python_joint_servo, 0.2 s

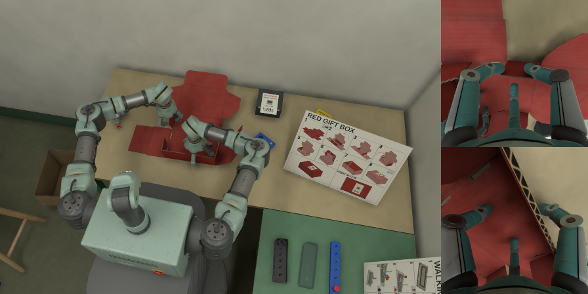R joints 78 16 -95 92 -133 98 106, 485 -27 776, 2 1 -100, -53 85 0, 85, tips 0 -51 147, 44 25 147, -44 25 146. L joints 83 23 -90 77 -132 98 58, 605 125 839, 14 1 -99, 83 54 12, 41, tips 0 28 147, 25 -14 146, -25 -15 147. Torso joints 313. Base. Camera -200 -277 2163, 47 10 -88, 21 -98 0
right.servo_j([1.355, 0.286, -1.659, 1.614, -2.326, 1.702, 1.846])
right.gripper.move(0.085)
right.move_thumb(0.000, -0.051, 0.147)
right.move_index(0.044, 0.025, 0.147)
right.move_middle(-0.044, 0.025, 0.146)
left.servo_j([1.457, 0.398, -1.579, 1.347, -2.304, 1.714, 1.012])
left.gripper.move(0.041)
left.move_thumb(0.000, 0.028, 0.147)
left.move_index(0.025, -0.014, 0.146)
left.move_middle(-0.025, -0.015, 0.147)
torso.move(0.313)
base.move(0.000, 0.000, 0.000)

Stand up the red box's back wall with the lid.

right.servo_j([1.335, 0.276, -1.667, 1.579, -2.317, 1.692, 1.826])
right.gripper.move(0.092)
right.move_thumb(0.000, -0.053, 0.147)
right.move_index(0.043, 0.024, 0.148)
right.move_middle(-0.052, 0.029, 0.147)
left.servo_j([1.460, 0.399, -1.579, 1.341, -2.301, 1.714, 1.003])
left.move_middle(-0.025, -0.015, 0.146)
